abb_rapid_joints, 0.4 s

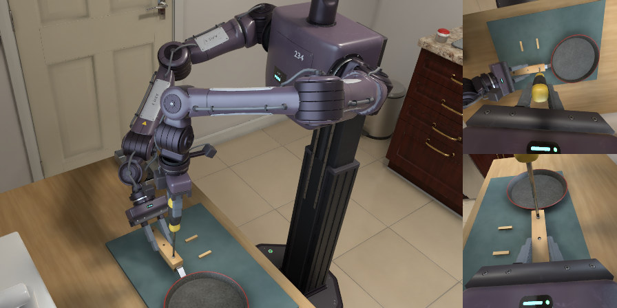R joints 75 9 -115 53 -22 36 -124, 564 91 55, -8 73 -68, 99 10 0, 30. L joints 113 25 -119 83 -73 23 138, 556 153 239, 0 0 -100, 14 99 0, 29. Torso joints 828. Base. Camera 925 927 1042, -45 -67 -60, -86 51 7
T_ROB_R: MoveAbsJ [75.1,9.3,-114.9,53.3,-22.2,35.5,-124.4], vmax, fine, tool0;
T_ROB_R: g_MoveTo 29.6;
T_ROB_L: MoveAbsJ [112.6,24.8,-119.1,82.6,-73.4,22.7,137.7], vmax, fine, tool0;
T_ROB_L: g_MoveTo 28.6;
Set_torso [828.1];
Set_base [0.0,0.0,0.0];

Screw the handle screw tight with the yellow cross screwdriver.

T_ROB_R: MoveAbsJ [75.0,9.2,-114.8,53.0,-22.1,35.7,-124.5], vmax, fine, tool0;
T_ROB_R: g_MoveTo 0.0;
T_ROB_L: MoveAbsJ [117.1,22.0,-127.5,83.7,-66.3,27.6,92.2], vmax, fine, tool0;
T_ROB_L: g_MoveTo 0.5;
Set_base [-0.1,0.0,0.0];
